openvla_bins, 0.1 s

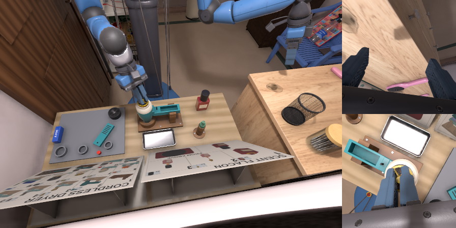R -111 -58 597, 27 72 64, -71 60 -37, 11. L 509 -250 639, 37 64 68, 53 -74 41, 94. Base. Camera 1461, 1 -51 -86

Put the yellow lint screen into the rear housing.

128 129 130 128 128 128 1 128 128 128 128 128 128 255 128 128 128
